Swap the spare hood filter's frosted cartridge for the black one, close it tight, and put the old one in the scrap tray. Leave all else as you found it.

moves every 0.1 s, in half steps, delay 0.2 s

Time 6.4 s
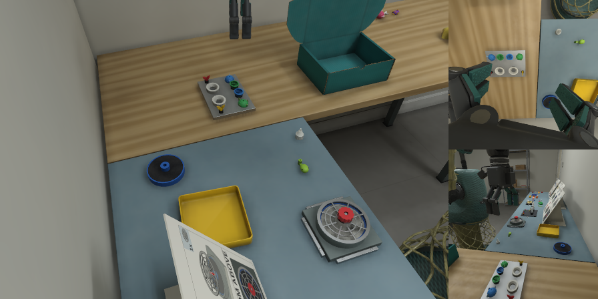C547 R508604454500600500500500400112e612499418

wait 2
Re497494501
Re493488502
R501502498e491482501
Re490480503
Re489476502
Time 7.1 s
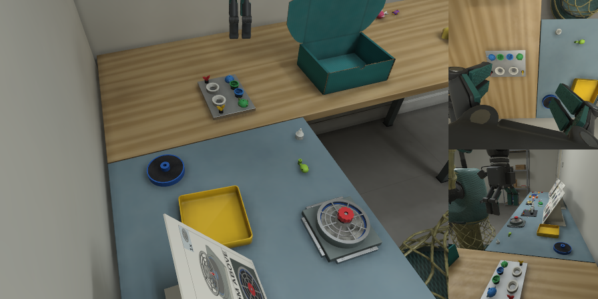C547 R508604454501600500501500400112e611497418

Re486472503
Re486470503
R500500500e486472503
Re486474503
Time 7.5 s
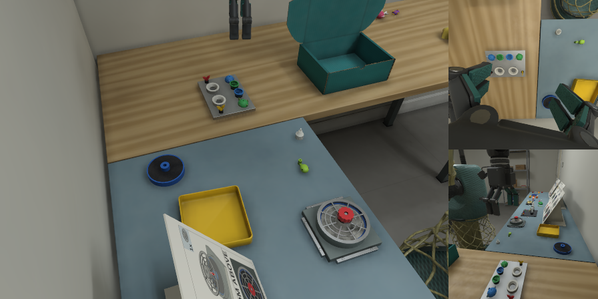C547 R508604454501600500501500400112e608491419

R500500500e486474503
Re488476504
R500498500e490480503
R500498500e493484502
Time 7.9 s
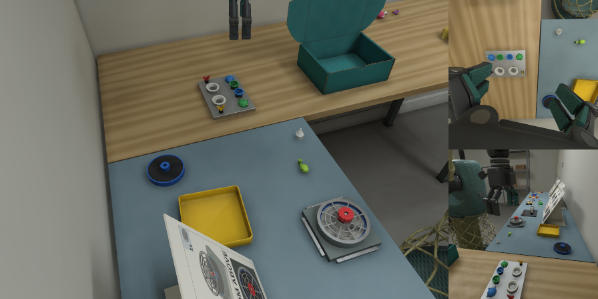C547 R508604454501600500501500400112e606486420

Re495488502
hold
hold
hold
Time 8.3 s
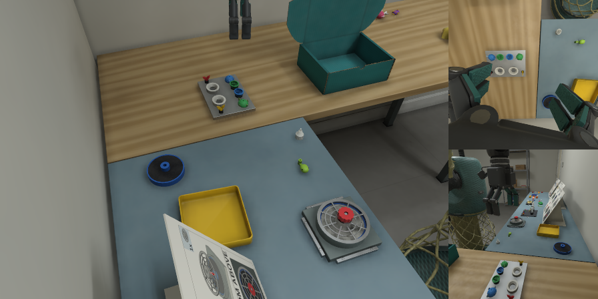C547 R508604454501600500501500400112e604483420

hold
R512502479500510500500
R525508454502522501493
R539512423502536501500
R549514399499548502493
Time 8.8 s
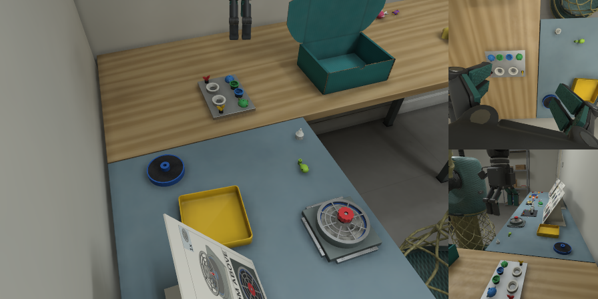C547 R509604452500600499497499400112e604482419

R557518389500554500500
R560520386500556500496
R559522383498556499500
R560520386498554499495e540492412
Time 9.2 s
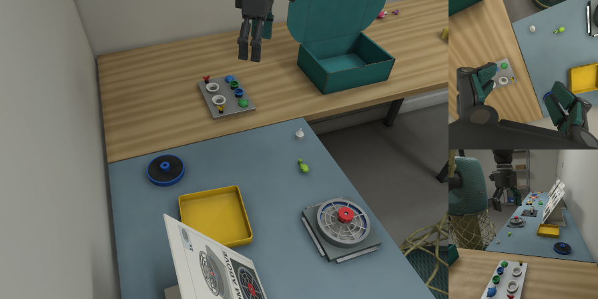C547 R521609429500600501459500409098e611478391

R560522386498556499500e546482455
R560522386498556499496e545478480
R560520388498556499500e543478488
R559520383498556499495e538482488
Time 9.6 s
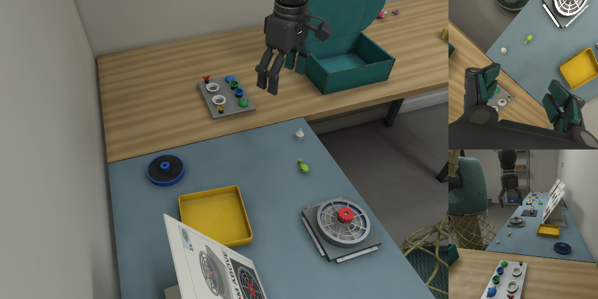C547 R534614404499600501424500435088e621475377

R559520383496556499500e534486487
R556518393496550499500e528488493
R535512434498530499500e509488527
R510502478498510499500e491488561
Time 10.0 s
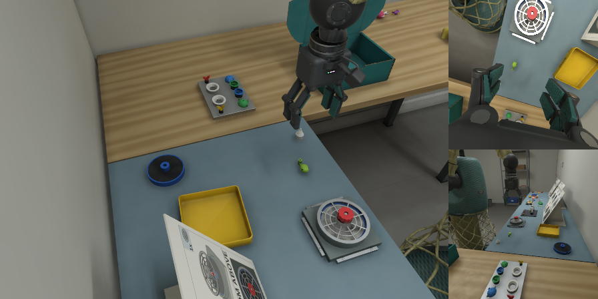C547 R546618382499600501405500468081e627472373

Re481490576
R497500503e481492576
Re480496572
Re482498568
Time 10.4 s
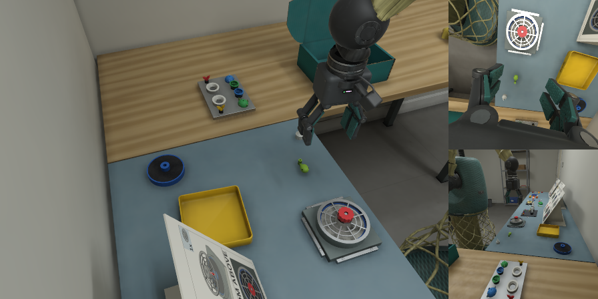C547 R550619374500600501402500481081e626470386

Re482502566
Re483504564
Re482506566
Re482508566
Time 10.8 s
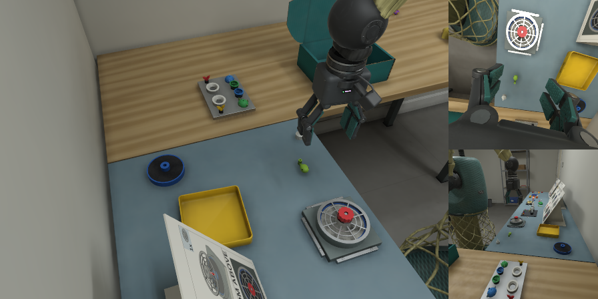C547 R550619374500600500402500481081e623470400

Re481512565
R500502500500502500495e481514565
R519506466500518500500e487508519
R545516416500540500495e504496436
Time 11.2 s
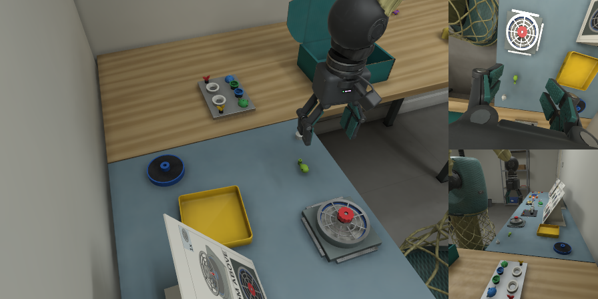C547 R550619373500600500402500481081e619472414

R557530391500552500500e512494379
R554544392500554500497e510504366
R537562426500548500500e491518388
R519578466498538499500e470532419
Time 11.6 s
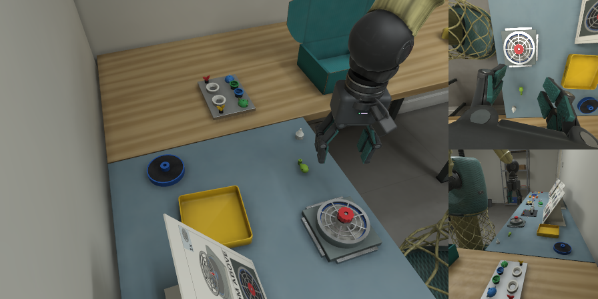C547 R559624356500600501401500512070e620472393

R506570489498522499500e464532453
R501548498497508501500e471524479
R502526501
R502510501
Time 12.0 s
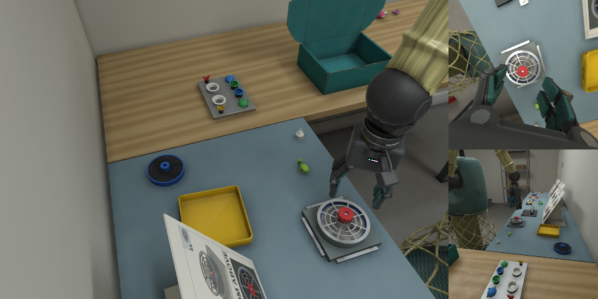C547 R563639349500600501406500535069e614478380

R500504500
hold
hold
hold
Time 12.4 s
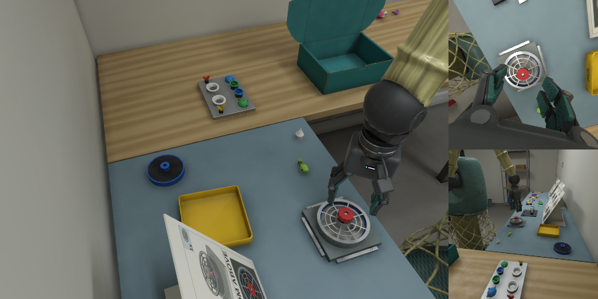C547 R563642349500600500406500535069e613479379

R501520503500510500491
R501538503500518500500
R500530500500514500500e479518493
Re486506516
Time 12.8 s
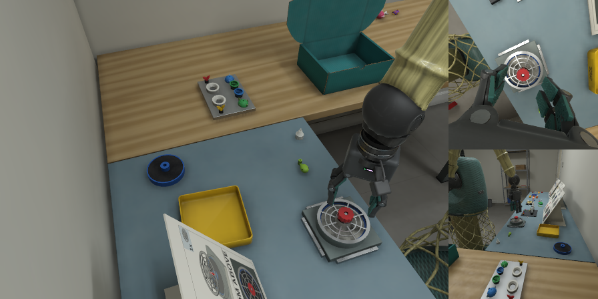C547 R564646349500600500409500541060e611481377

R501498503500500500500e489502524
R501514503500508500487
R500544500500520500500
R501554498500522500496
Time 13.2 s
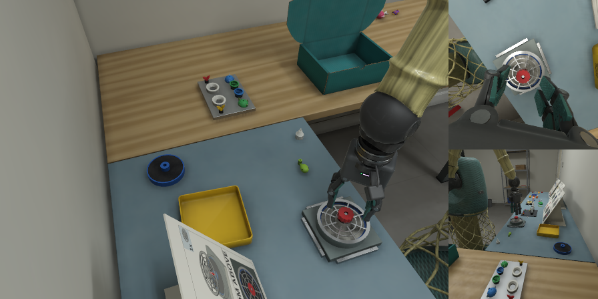C547 R563647349500600500410500544057e608482380

R500540500500516500500
R501520503
R502508501
R500504500
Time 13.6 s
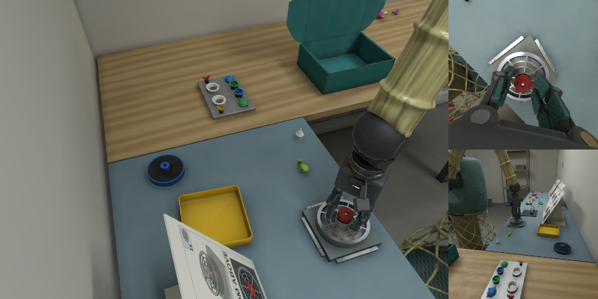C547 R564657349500600500417500556045e603489373

R500502500
hold
R500498500500500500471
hold
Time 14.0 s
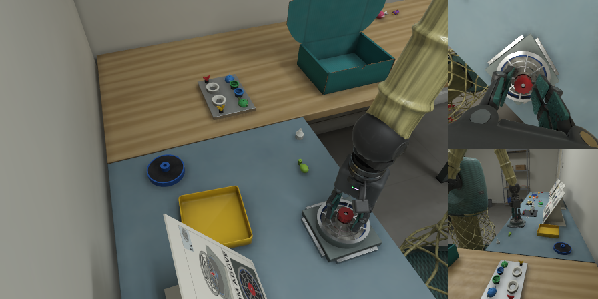C547 R564658349500600500417500556045e603489373

hold
hold
hold
hold
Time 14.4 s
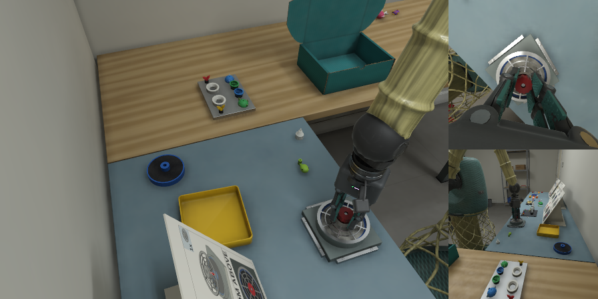C547 R564657349500600500417500556027e603489373

R500500500502472501500
R500500500502442501500
R500500500500418500500e480504544
R500500500500400500500
R499500502500392500500e471508564
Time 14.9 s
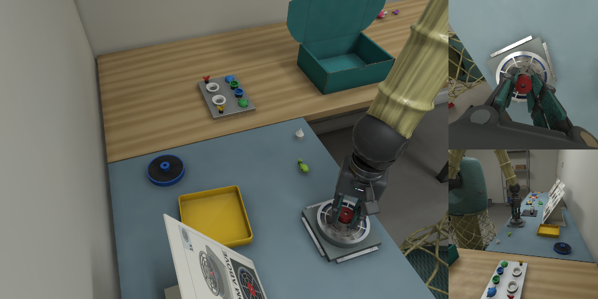C547 R564657349500600500402500520026e600489378

R501500503500392500500
R501500503501392498500e467518573
R501500503501392498500e465524579
R501502503501392498500e464528583
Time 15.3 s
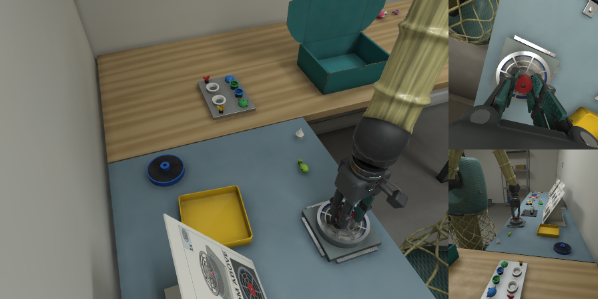C547 R564657349500600500414500449026e596491388

R501502503501392498500e461534584
R501502503501392498500e462540588
R501502503503392499500
R501502503503392499500e465548579
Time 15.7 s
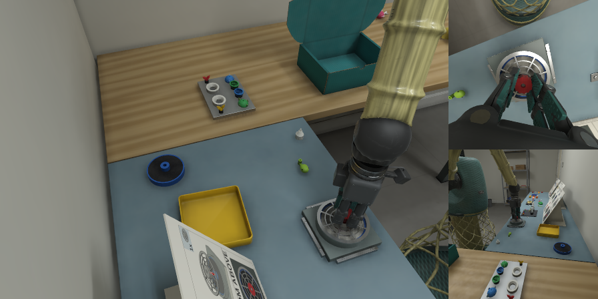C547 R564657349499600500480499402026e589496405

R502502501503392497500
R502502501503392497500e472550564
R502502501501392498500
R502504501501394498500e479544552
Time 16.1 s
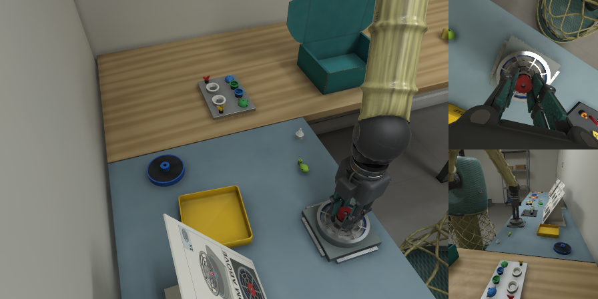C547 R563657349499600500568500427026e580508425

R501504503501396498500
R503504503501396498500e483540541
R504504501501396498500
R504504501501398496500e486538533
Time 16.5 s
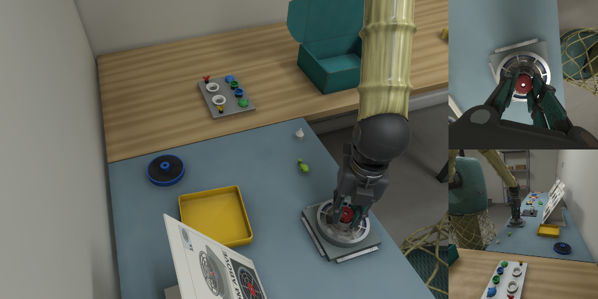C547 R563657349499600500600501499026e576517436

R504504501501398496500e487540531
R504504501501396496500e488536528
R504504501503396497500e489534524
R504504501503398497500
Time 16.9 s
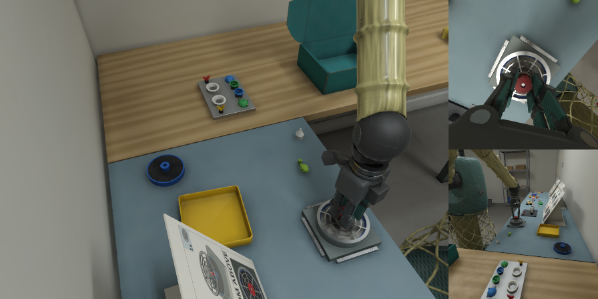C547 R563657349499600499577501563026e575522441

R504504501501400496500e491528518
R504504501503420497500
R504504501503460499500
hold
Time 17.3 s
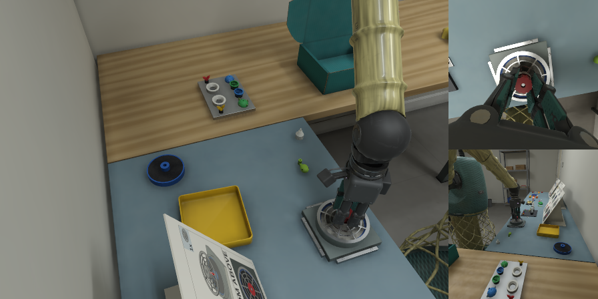C547 R563657349499600499506501600026e573529447

hold
R500500500500500500500
hold
hold
hold
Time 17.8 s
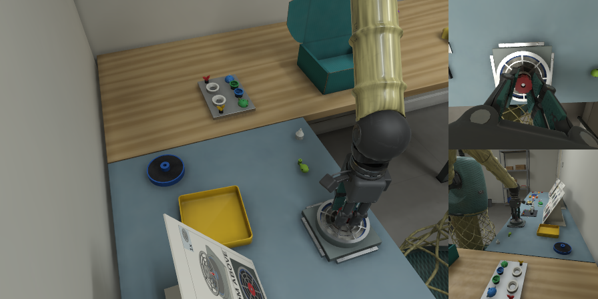C547 R563657349499600499501501600026e573529447

R500500500500500500500
hold
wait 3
R502502501501518498513
R504504501503536499500
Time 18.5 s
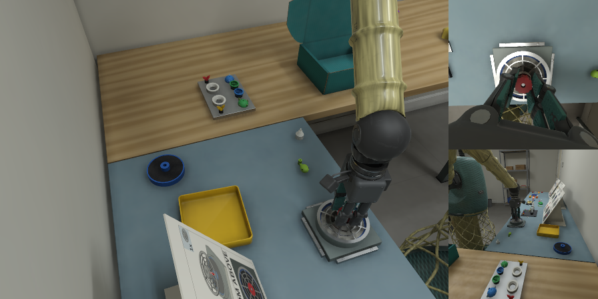C547 R563657349499600499500501600026e573529447

R504504501503564499500e501488485
R503500499500590500500
R500500500499600502500e507474481
R500498500499602502500
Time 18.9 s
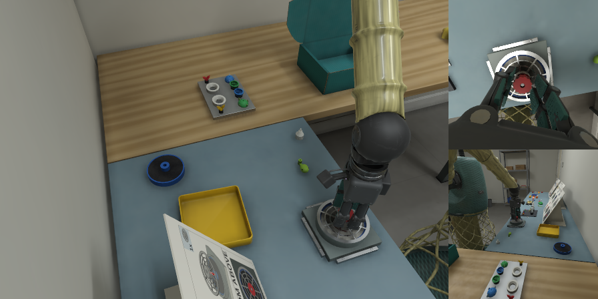C547 R564657349500600500536500593040e573526444

R501500498500602500500e508472473
R501498498500602500500e508472473
R500500500500604500500
R500498500500604500500e512466466
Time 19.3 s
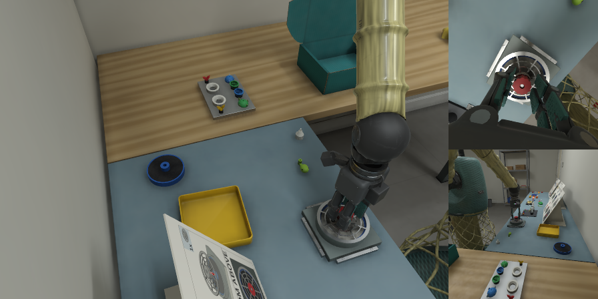C547 R564657349500600500591500541040e575520438

R500498500502606501500e513466464
R500498500499606502500
R501500498499606502500e518460451
R501498498500608500500
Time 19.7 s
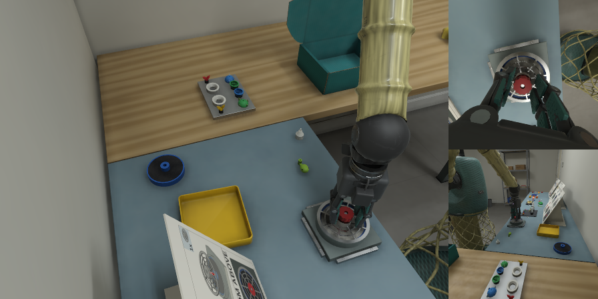C547 R564657350500600500596500472040e577514432

R500498500500612500500e524458441
R500498500500612500500
R501498498499612502500e528458427
R499498497499612502500
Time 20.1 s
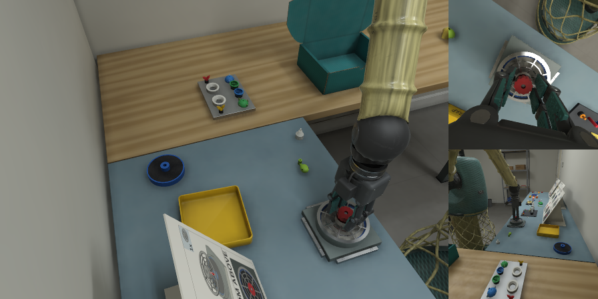C547 R564657350500600500533500406040e584502416

R500500500500610500500
R500500500500610500500e534468423
R501498498500612500500
R501498498500612500500e533478427
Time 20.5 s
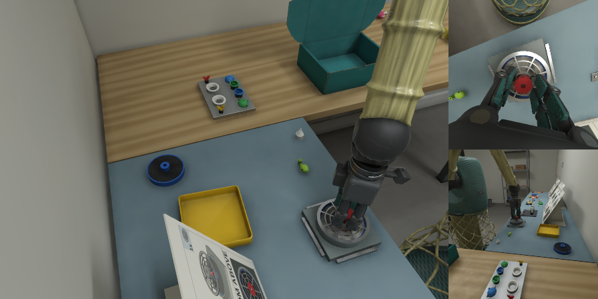C547 R564657349500600500450500413040e591494399

R500498500499610502500
R500500500499610502500e529486436
R500500500500610500500
R500500500500610500500
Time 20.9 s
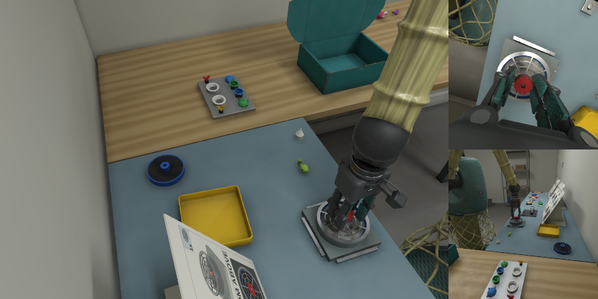C547 R564657349500600500402500482040e598490383

R501498498500592500476
R501498498500538500500
R500500500500478500500
R499500502500428500500e480504544
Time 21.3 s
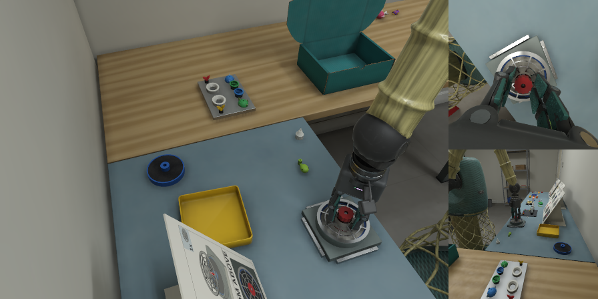C547 R564657349500600501414500552032e603489373

R499500502500398500500
R499502502500388500500
R499502502501388498500e467514569
R499502502501388498500
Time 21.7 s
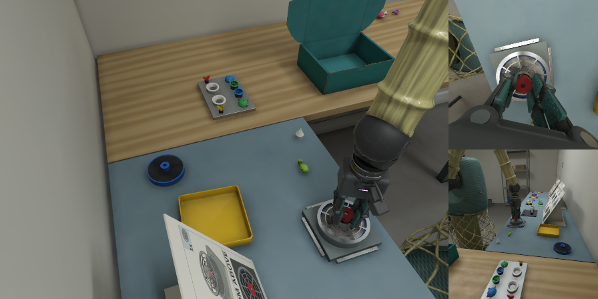C547 R564657349500600500400500497027e598490383

R499502502501386498500e462524582
R499502502501386498500
R499502502501386498500e458536591
R499502502501388498500
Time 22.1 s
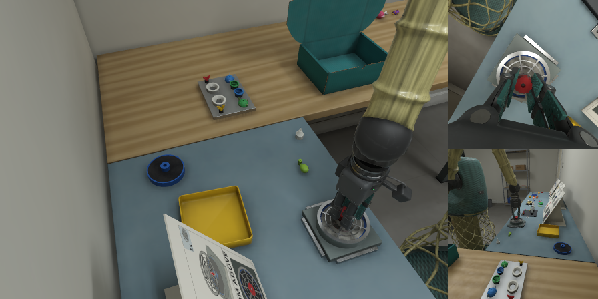C547 R564657349499600500437500422026e591494399

R499502502501388496500e462548588
R501504503501388496500e463552584
R501504503501388498500e466552575
R501504503501390498500e470550566
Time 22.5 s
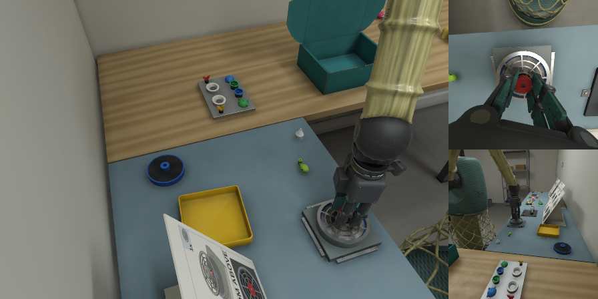C547 R564657349500600500518500402026e583503418

R502504501501392498500e474550559
R502504501503394499500e477548551
R502504501501394498500
R502504501501394498500e484540539
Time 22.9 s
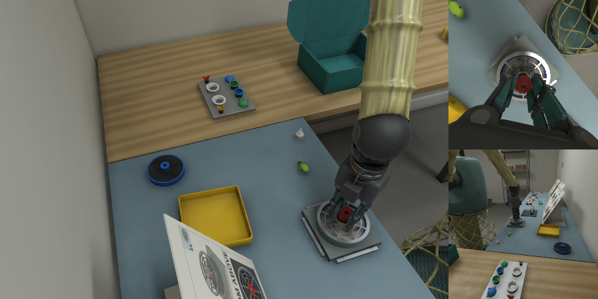C547 R563656349499600500585500448026e578513431

R502504501501396498500
R502504501501398498500e486538533
R502504501501398498500
R502504501501398498500e488536528
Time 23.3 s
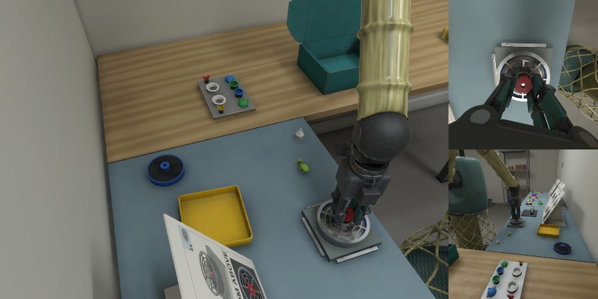C547 R563656349499600500599501515026e576518437

R502504501501396498500
R504506501501396498500e491534520
R504506501503398497500e489534517
R504506501503410497500
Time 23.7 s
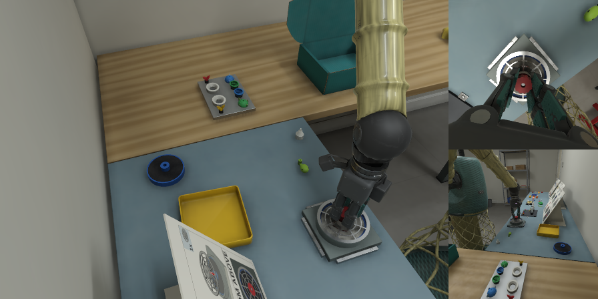C547 R563656349499600499559501580026e574525444

R504506501501450498500
hold
R504506501503498499500
hold
